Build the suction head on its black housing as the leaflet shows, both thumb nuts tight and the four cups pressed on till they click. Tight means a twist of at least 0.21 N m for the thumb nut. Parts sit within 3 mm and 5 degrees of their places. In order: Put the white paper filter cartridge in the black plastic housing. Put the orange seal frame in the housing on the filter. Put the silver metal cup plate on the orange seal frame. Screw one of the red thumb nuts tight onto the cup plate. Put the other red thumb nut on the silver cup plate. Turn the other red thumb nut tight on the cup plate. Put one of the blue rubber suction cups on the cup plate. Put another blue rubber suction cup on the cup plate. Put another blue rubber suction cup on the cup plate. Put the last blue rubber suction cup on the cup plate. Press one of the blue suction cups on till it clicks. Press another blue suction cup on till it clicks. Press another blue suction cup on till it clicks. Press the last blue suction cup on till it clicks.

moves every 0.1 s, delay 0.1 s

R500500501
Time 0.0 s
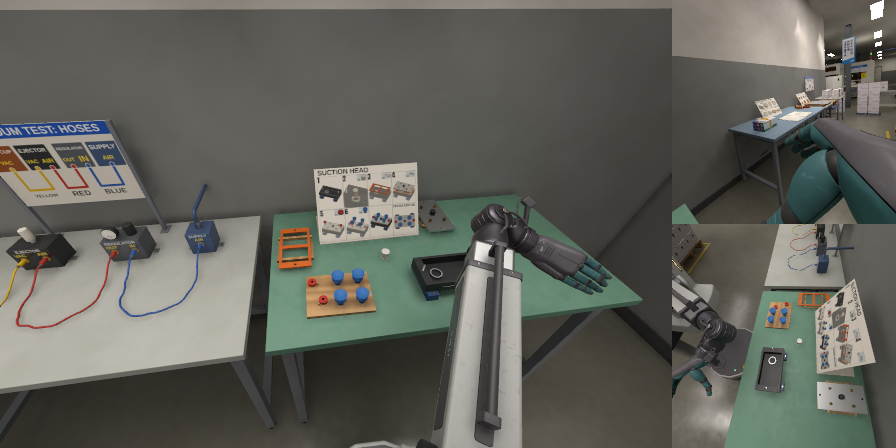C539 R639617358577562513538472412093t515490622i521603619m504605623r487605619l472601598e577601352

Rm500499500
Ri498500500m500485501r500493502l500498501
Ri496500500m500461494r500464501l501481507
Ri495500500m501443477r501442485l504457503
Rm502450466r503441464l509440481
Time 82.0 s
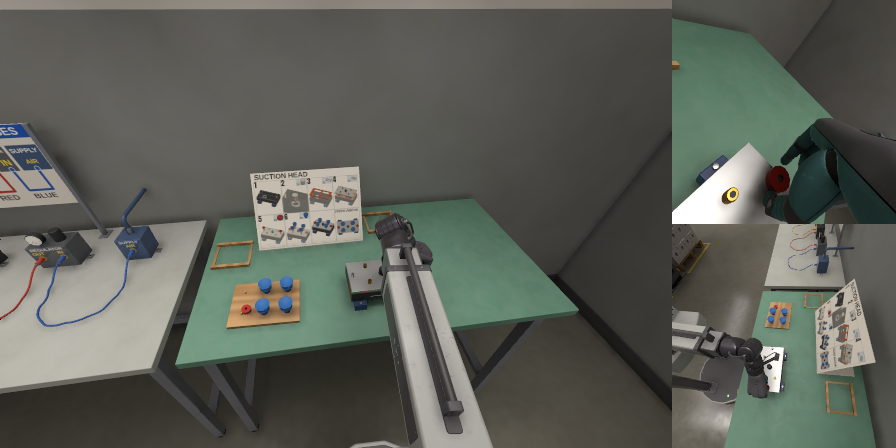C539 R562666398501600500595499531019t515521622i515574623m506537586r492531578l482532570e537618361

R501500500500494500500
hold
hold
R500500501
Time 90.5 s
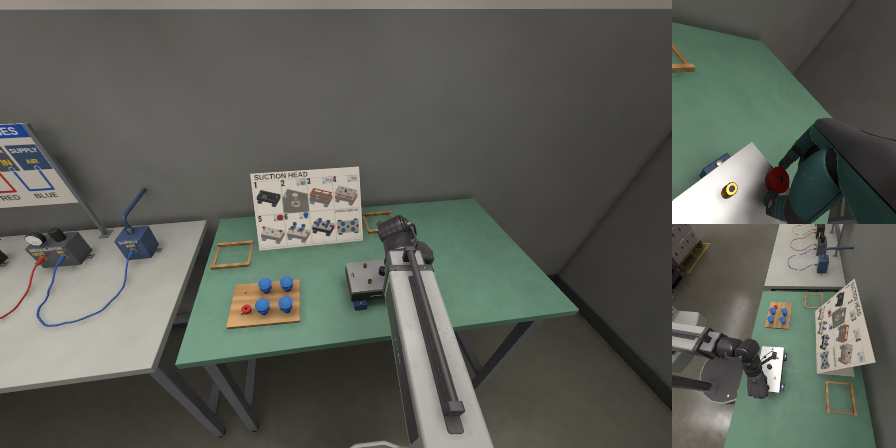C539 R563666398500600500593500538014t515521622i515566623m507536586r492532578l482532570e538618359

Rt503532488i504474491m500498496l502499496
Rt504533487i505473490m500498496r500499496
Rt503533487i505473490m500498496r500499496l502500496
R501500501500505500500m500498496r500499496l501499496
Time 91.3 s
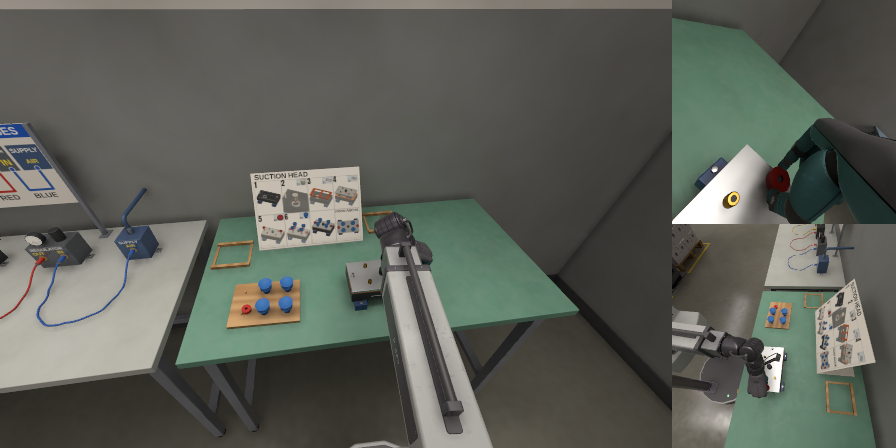C539 R563666398500600501598499520007t512525622i516562622m507532577r492529570l484530560e537618362

R502500499499520500500m500499496r500499496
R502500499499520499500
R502500499499520499500t510532487m500500497r500500497l500501499
R501500499500520500500
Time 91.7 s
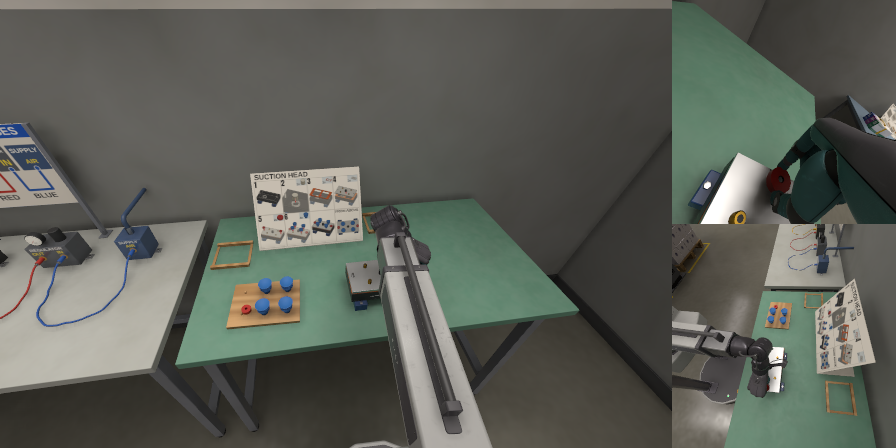C539 R563666397501600501600499492005t508526621i516561622m507531573r492528566l483530558e535618369

R501499498500520500500t514532487i504476491m500501498r500500497
R501499498499517500500
R501500499499512500500t517532487m500501499l501500500
R501500499499509500500
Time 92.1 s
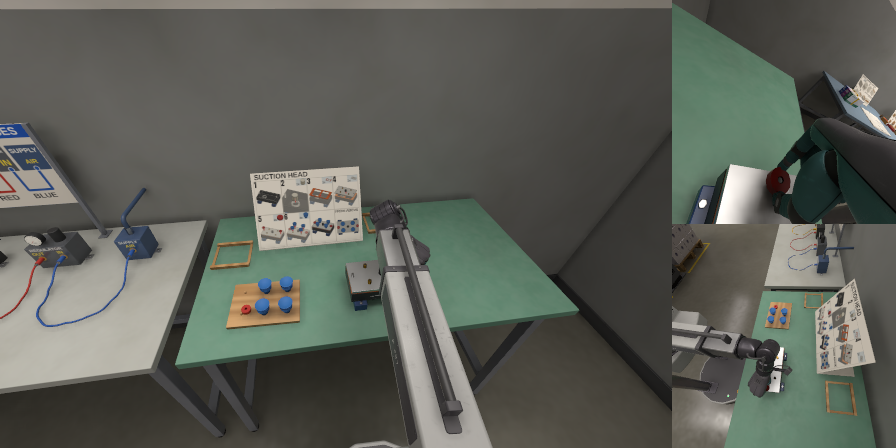C539 R563666397501600501595500468006t506526621i516561622m507532570r492528564l483531557e535618376

R501499499500508500500
R500499499500507500500t518533486i504477491r499501499
R500500499500507500500
R501500500499508500500t519533486
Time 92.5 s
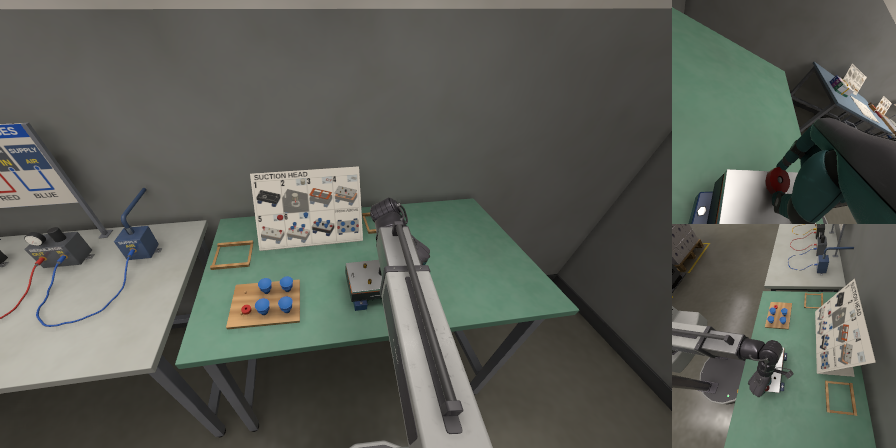C539 R563666397501600501592500460006t507526621i517561622m507533570r492528564l483531556e536618379

R501500501499508500500i501476490
R501500501500507500500t520533485
R501500501500507500500
R501500501500499500500
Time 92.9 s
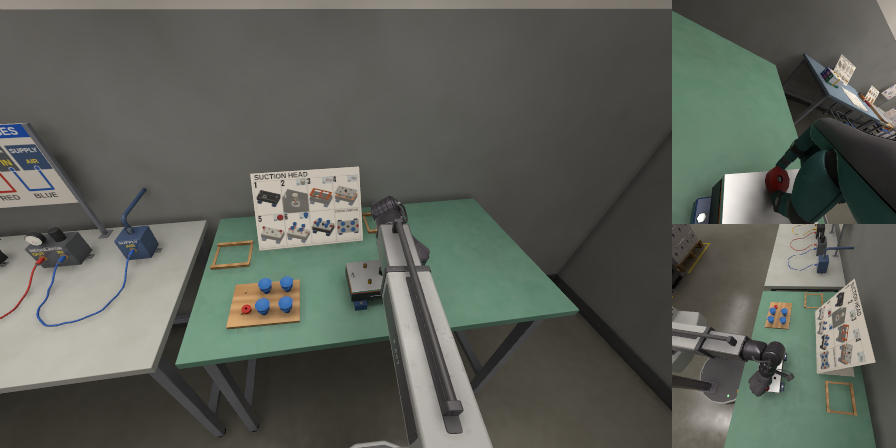C539 R563666397501600500587499450005t508526621i519561622m507533570r492529564l483531556e537618382

Rt522533485i502476491
hold
Ri503477491
Ri504478492
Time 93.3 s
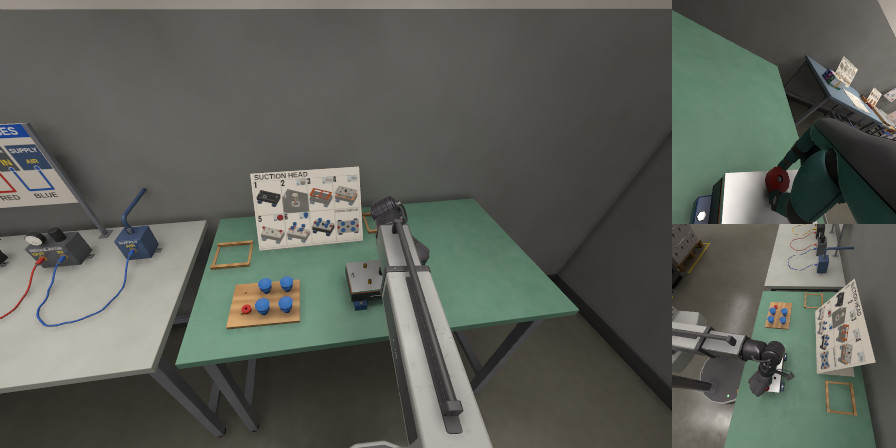C539 R563666397501600500588499453007t511526622i516562622m507533570r492529564l483531556e536618381

Rt514528489i503482494r500500499l500500501
Rt507511497i501493498l500500501
Rt499500500i499500500r499500500l501500500
Rt500499500i499500500r499500500l501500500
Ri499501500r500500499
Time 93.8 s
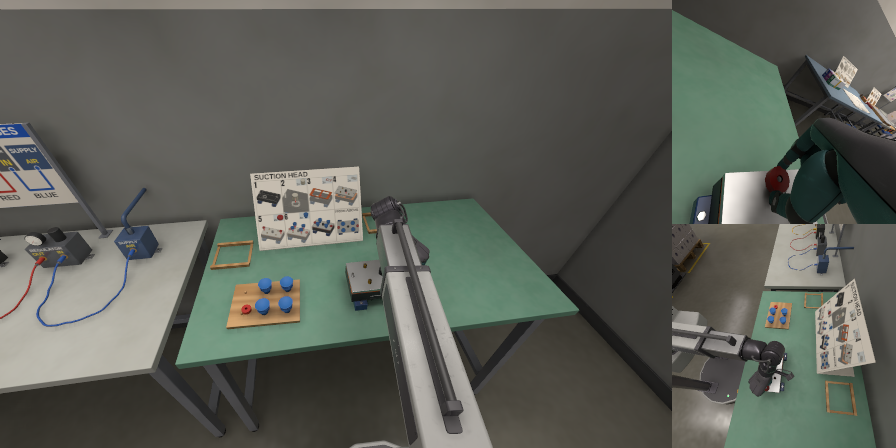C539 R563666397501600500588499453008t509524622i517563622m507533570r492529564l483531556e536618381

Rt502500500r500500499
Rt502498500i500503500
Rt504494500i500509501m500500503r500500503l500500502
Rt505495500i499510501m500501510r500501507l500500505
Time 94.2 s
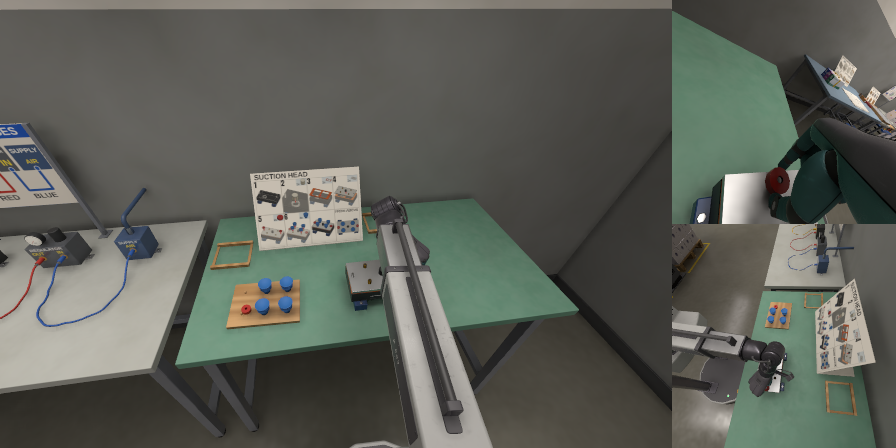C539 R563666397501600500588499452012t510522622i516565622m507533570r492529564l483531556e536618382

Rt504499500m500501507r500501505l500501510
R500500500t502502500m500500507r499502509l500501507
Rm499501506l500501505
Rt501502500l500501504
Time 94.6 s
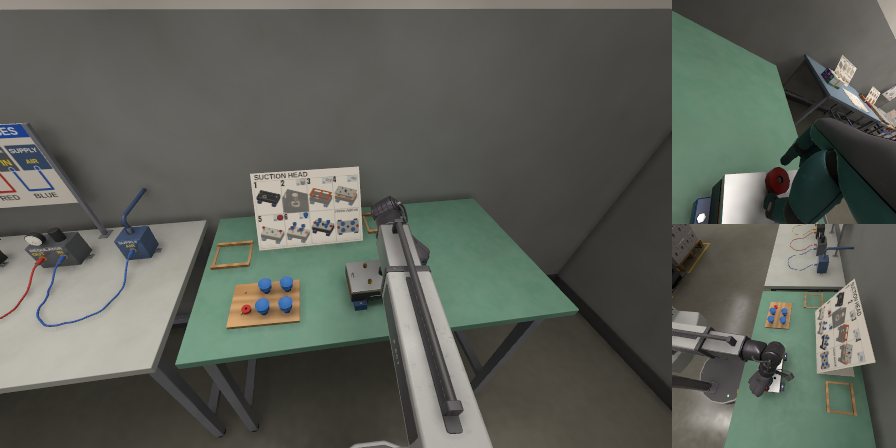C539 R563666397501600500588499452020t514519622i515574623m507533579r492530572l482531564e536618382

Rr500501503l500501505
Rm500501503
Rm500501503
Rm500501502
R500499501m500502502l500500501
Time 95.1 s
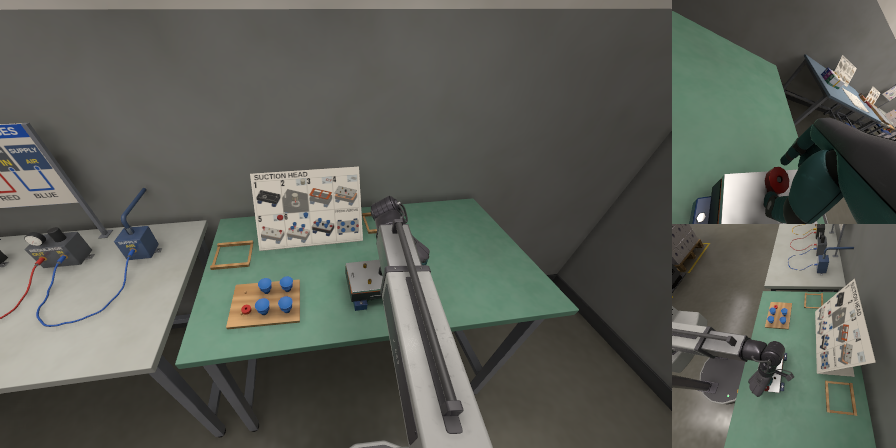C539 R563666397501600500588499452019t515520622i515574623m506535586r491532578l482532570e536618382

R500492501m500501501
R499484500
R489481498499496500500
R476484496499491500500
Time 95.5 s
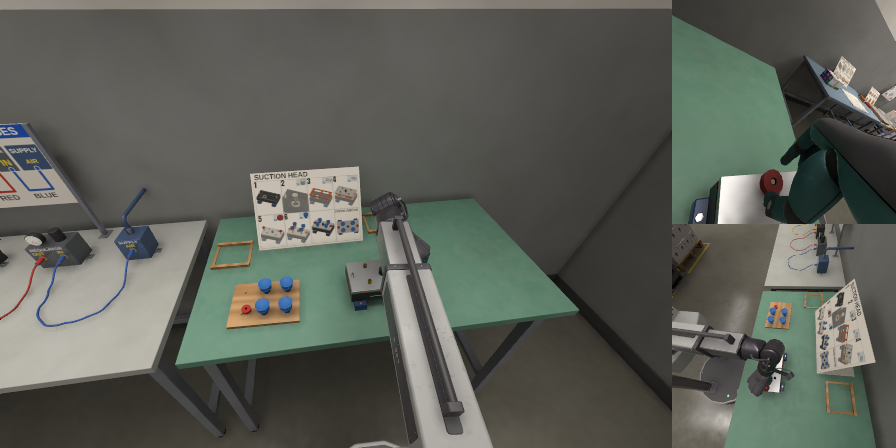C539 R562661396501600500588499452019t515521622i515574623m506536587r491532578l482532570e536615381

R466489494499487500500
R462494493498485499500
R459497493498484499500
R456498493498484500500
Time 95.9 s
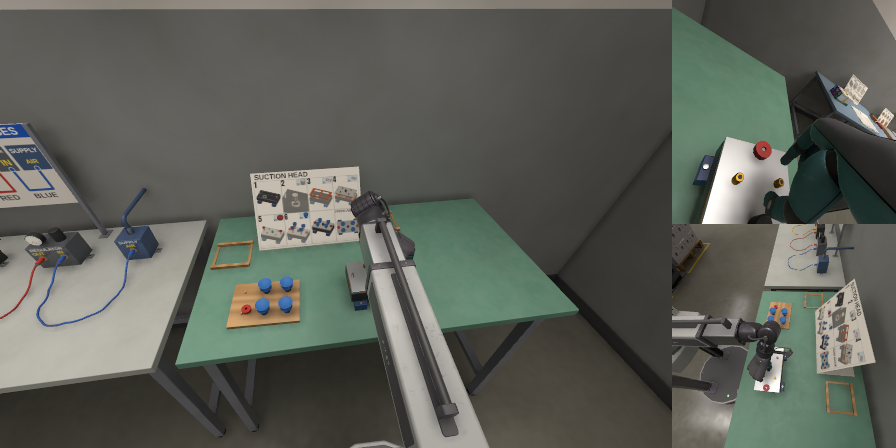C539 R547657394502600498596497471019t515521622i515574623m506536587r491532578l482532570e524611375

R454498492498483500500
R453499491498482500500
R452500491499481501500
R451500491498481501500
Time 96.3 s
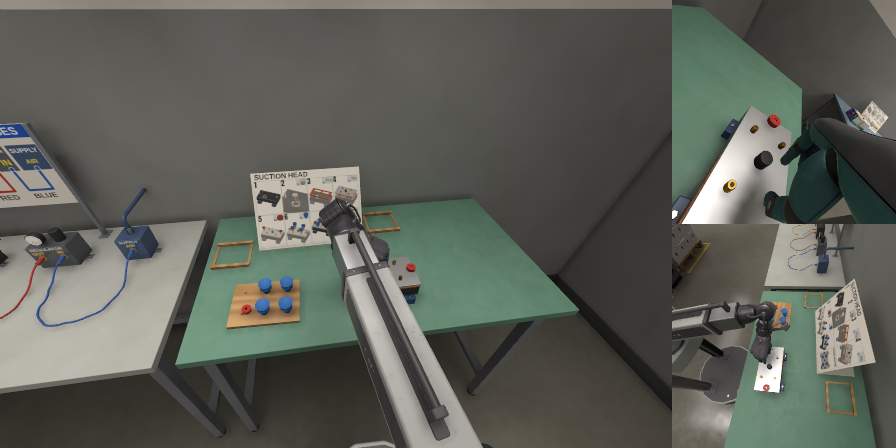C539 R527656390504600496600496496019t515521622i515574623m506536587r491532578l482532570e507611367

R450500491498481500500
R450500492498481500500
R450500492498482501500
R451500491498482501500
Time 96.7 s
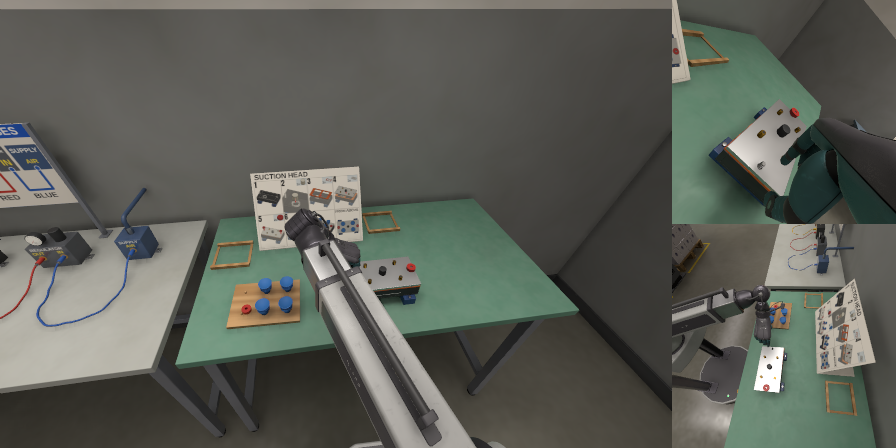C539 R505656386506600495597495524019t515521622i515574623m506536587r491532578l482532570e490611357

R451501491498481500500
R450501491498481500500
R450500492498481501500
R451500492498481501500
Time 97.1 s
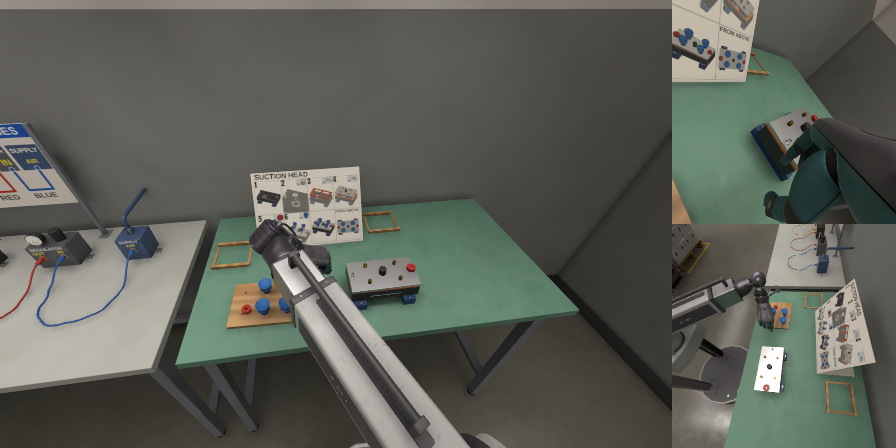C539 R484656382509599494586495550019t515521622i515574623m506536587r491532578l482532570e474611348

R451501492498481501500
R451501491498481501500
R453502492498482501500
R455503492498483500500
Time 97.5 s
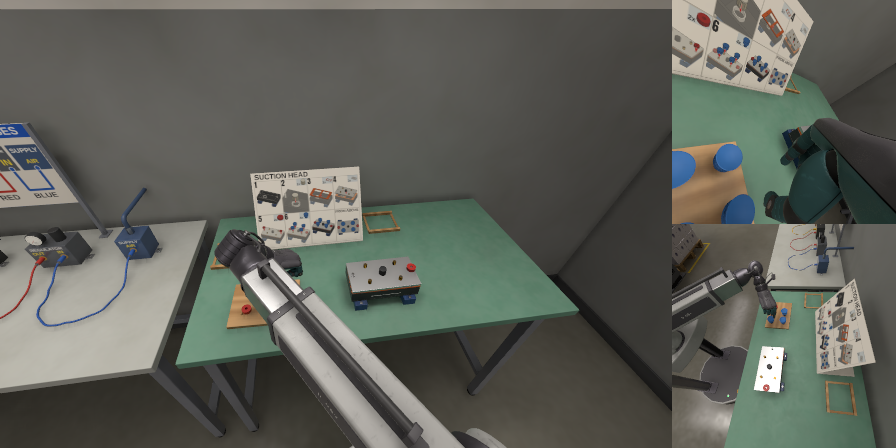C539 R462657378511599494569497572019t515521622i515574623m506536587r491532578l482532570e460611341

R457505493498483500500
R459507494498484501500
R462510494499486501500
R466513495499487501500
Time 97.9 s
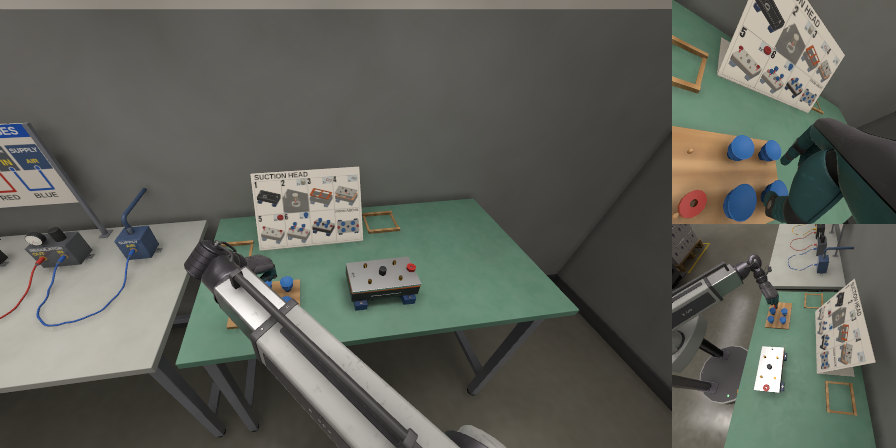C539 R446658375513599495552498585019t515521622i515574623m506536587r491532578l482532570e448612335

R475519496499490501500
R484524498499493501500
R492526500
R498526501
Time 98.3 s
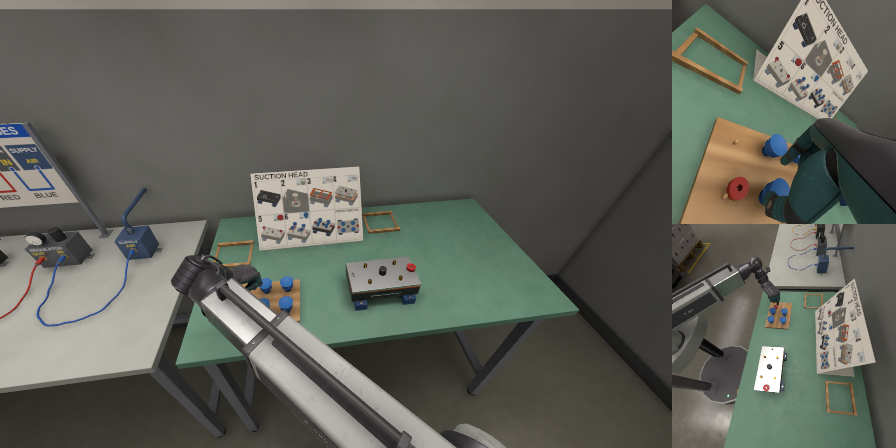C539 R434668373514599496538499593019t515521622i515574623m506536587r491532578l482532570e441618332

R501524501
R502520501
R501512501
hold
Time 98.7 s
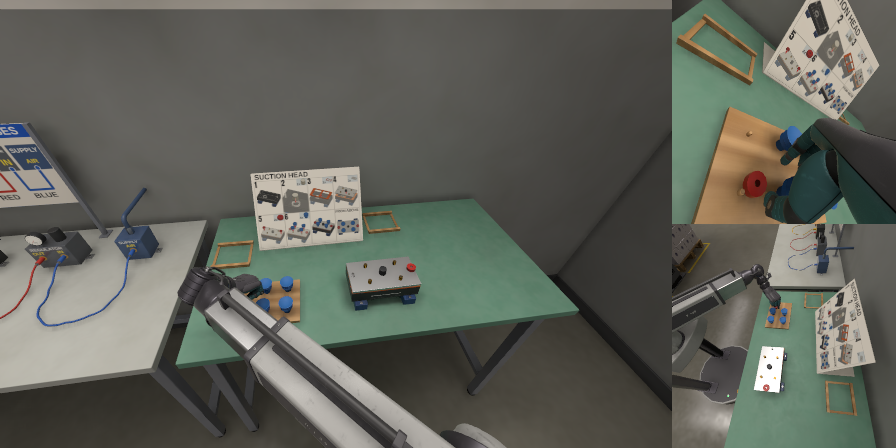C539 R434677373513599495538499593019t515521622i515574623m506536587r491532578l482532570e440627332

hold
hold
R497502500
R492505498
R492509498
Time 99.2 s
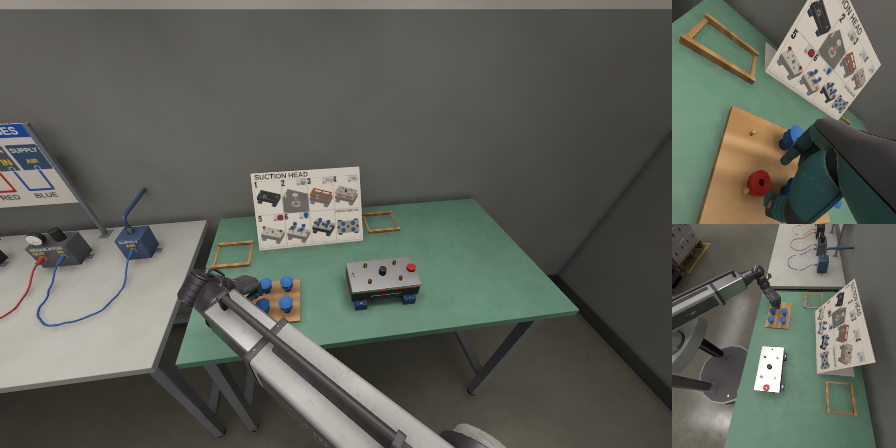C539 R432678372513599495538499593019t515521622i515574623m506536587r491532578l482532570e440628332

R494511498
R497510499
R500508500
R501505501
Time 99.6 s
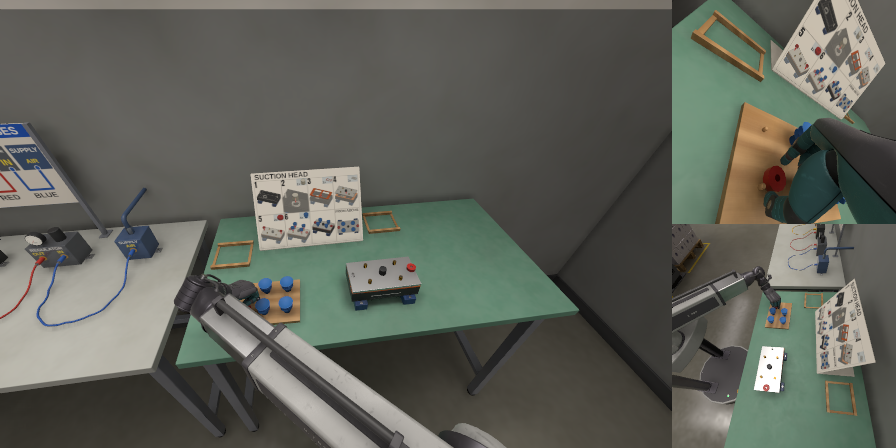C539 R430682371513599495538499592019t515521622i515574623m506536587r491532578l482532570e437631332

hold
hold
R501500501t500503500i500493500
Rt500507500i500491499
Rt500504500
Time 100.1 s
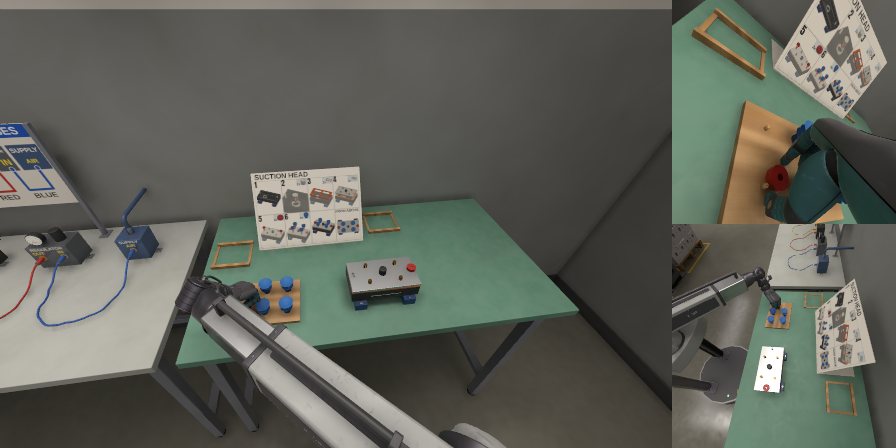C539 R430683371513599495538499592018t515521622i515572623m506536587r491532578l482532570e437632332

Rt500504500
Rt500501499i500501500
Rt501506499i501497500m500500498r500499498l501500499
Rt501510498i502492499m500498496r500499496l501499496
